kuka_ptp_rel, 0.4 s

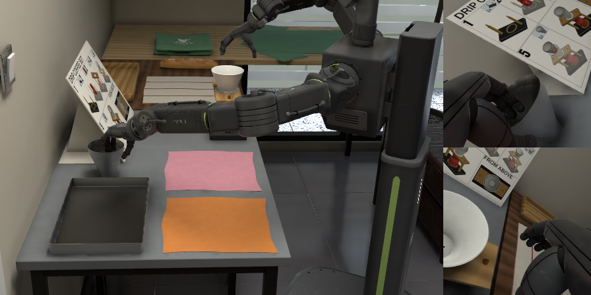R joints 128 49 -110 118 -97 66 -119, 499 -142 234, 0 0 -100, 98 19 0, 81, tips 13 -16 100, 18 95 100, 3 96 102, -10 96 99, -23 93 82. L joints 109 78 -123 90 94 -19 0, 589 445 89, 32 -6 -95, -93 17 -32, 30, tips 13 -18 105, 18 -61 106, 3 -61 106, -10 -61 102, -23 -63 92. Torso joints 626. Base. Camera -324 1724 795, 39 -83 -41, -90 -43 2

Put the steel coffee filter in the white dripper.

R: PTP_REL {A1 -0.02, A2 -0.03, A3 -0.01, A4 -0.05, A5 0.00, A6 -0.01, A7 -0.02}
R: GRIP(80.1)
L: PTP_REL {A1 -0.05, A2 -0.02, A3 -0.01, A4 -0.02, A5 -0.01, A6 0.04, A7 0.02}
L: GRIP(16.3)
L: SET_thumb({thumb_x 0.0, thumb_y -7.1, thumb_z 0.7})
L: SET_index({index_x 0.0, index_y 8.2, index_z 0.7})
L: SET_middle({middle_x 0.0, middle_y 7.8, middle_z 0.3})
L: SET_ring({ring_x -0.5, ring_y 6.1, ring_z 0.0})
L: SET_little({little_x 0.0, little_y 5.4, little_z 0.0})
